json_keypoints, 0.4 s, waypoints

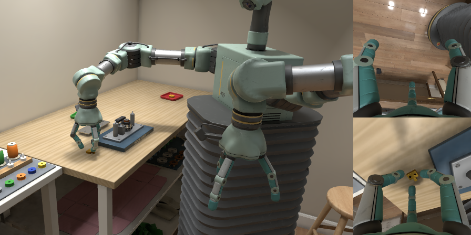R 564 -142 30, 0 0 -100, -99 14 0, 40, tips 0 -28 147, 25 14 147, -24 14 147. L 280 429 175, 0 0 -100, 0 -100 0, 142, tips 0 82 147, 71 -41 147, -71 -41 147. Base. Camera 599 954 555, -29 -89 -35, -96 29 6
{"right": {"points": [564.9, -142.1, 150.2, 594.1, -146.5, 30.1, 534.7, -137.9, 30.3], "thumb": [0.0, -27.7, 146.8], "index": [24.5, 13.9, 146.9], "middle": [-24.5, 14.0, 146.9]}, "left": {"points": [280.3, 428.8, 295.4, 280.0, 347.6, 175.5, 280.0, 509.7, 175.2], "thumb": [0.0, 82.0, 146.6], "index": [71.1, -41.1, 146.5], "middle": [-71.1, -41.0, 146.5]}, "base": [0.0, 0.0, 0.000]}

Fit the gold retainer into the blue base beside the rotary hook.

{"right": {"points": [564.3, -141.9, 138.3, 593.2, -146.2, 18.1, 533.9, -138.0, 18.5], "index": [24.8, 14.0, 146.9], "middle": [-24.4, 13.8, 146.9]}, "left": {"points": [280.3, 428.4, 295.4, 280.2, 347.2, 175.5, 280.2, 509.3, 175.3]}, "base": [-0.2, 0.1, 0.000]}
